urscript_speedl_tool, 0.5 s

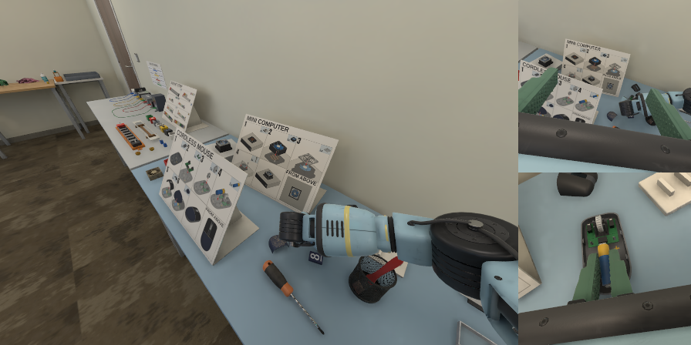R 226 530 373, 67 64 37, 47 1 -88, 13. L -198 -31 155, 49 32 81, 84 6 -54, 110. Base. Camera 551, 0 60 80, 100 0 0

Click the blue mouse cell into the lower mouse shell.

speedl(in_tool([0.005, 0.000, -0.004, -0.01, 0.01, 0.01]), a=5) # right
rq_move(190) # right
speedl(in_tool([0.000, 0.000, 0.000, 0.00, 0.00, 0.00]), a=5) # left
rq_move(0) # left
set_base([0.000, 0.000, 0.000])
